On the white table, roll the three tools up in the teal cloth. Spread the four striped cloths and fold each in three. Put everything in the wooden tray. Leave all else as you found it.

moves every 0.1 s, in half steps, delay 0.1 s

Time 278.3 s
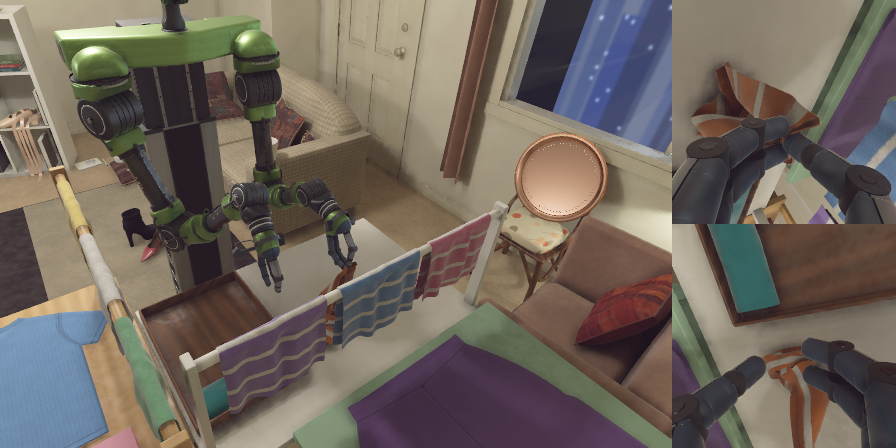C536 R473700450515597481453524585027t500477645i512522647m488522647e392702504 L520707481526580446569446451000t500507645i512495647m488497647e448711582

R516522513507498505500 L517526515
L506514508501500502500
hold
R498502501
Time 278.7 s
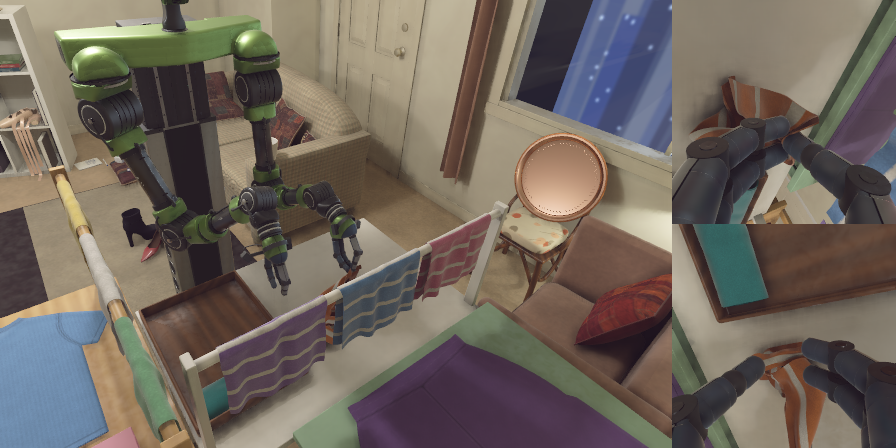C536 R475702452513598484452520585028t500477645i512522647m488522647e394701504 L522710482524581447570447451000t500507645i512495647m488497647e447711582

L498500501
hold
B500501500
B500507500
B500519500
B500534500
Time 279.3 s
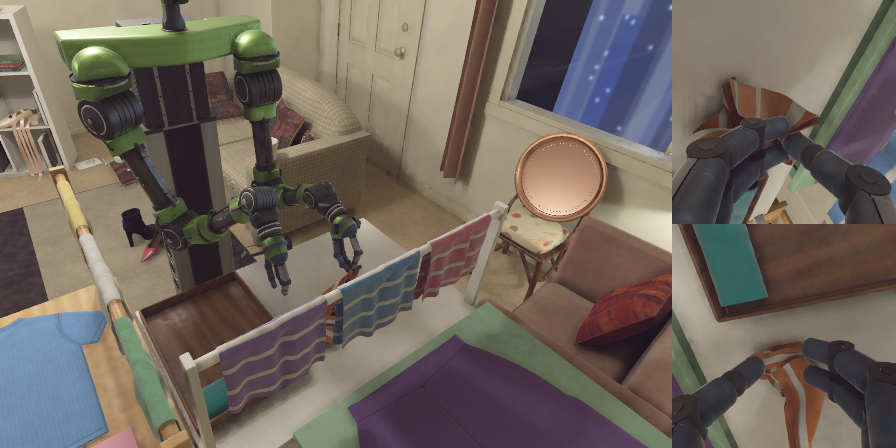C536 R475702452513598484452520585028t500477645i512522647m488522647e394701505 L523710483524581447570447451000t500507645i512495647m488497647e448711583

B500547500
B500556500
B500561500
B500562500
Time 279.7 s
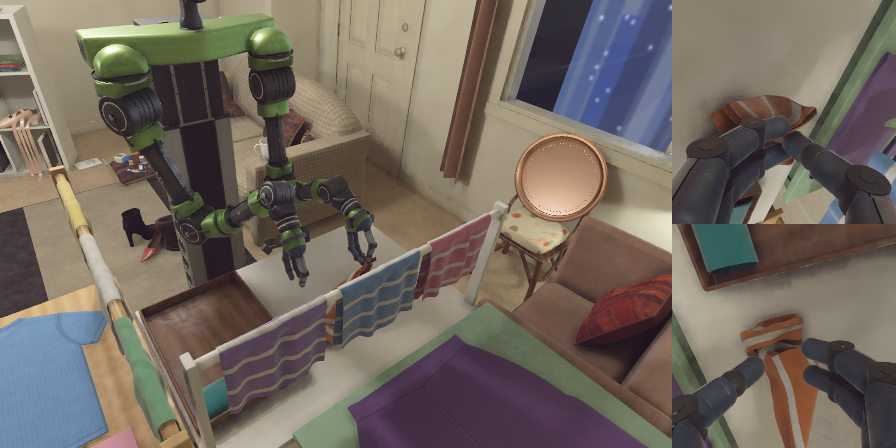C536 R492702465513598484452520585028t500477645i512522647m488522647e414701519 L540710496524581447570448451000t500507645i512495647m488497647e467711597

B500558500
B500551500
L493500498500500500500 B500542500
B500530500
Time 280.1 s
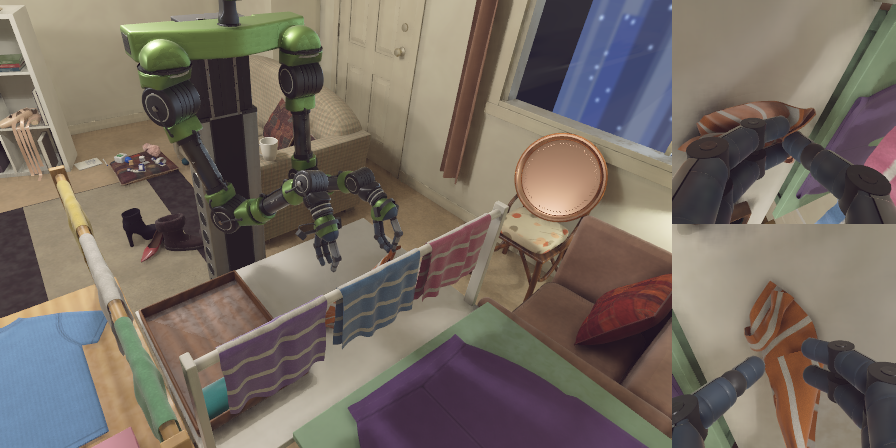C536 R510702479513598484452520585028t500477645i512522647m488522647e430701532 L558710510524581447570448451000t500507645i512495647m488497647e484711611

B500515500
hold
hold
hold
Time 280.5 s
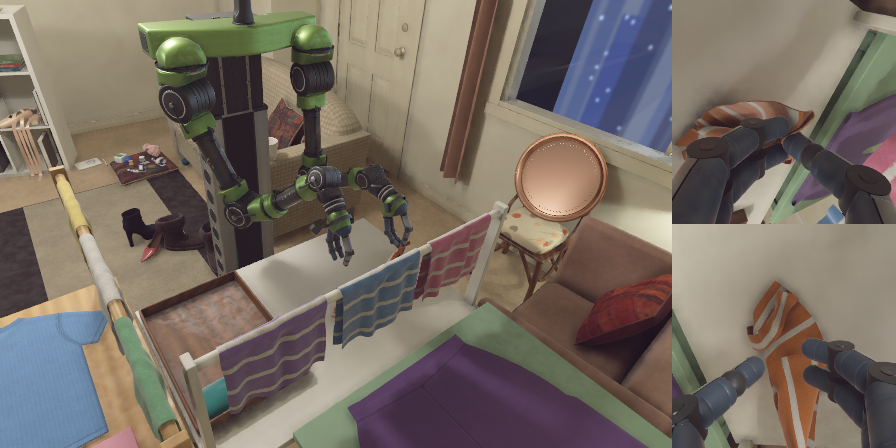C536 R515702483513598484452520585028t500477645i512522647m488522647e433702535 L563710513524581447570448451000t500507645i512496647m488497647e487711613

L502502503
hold
hold
hold
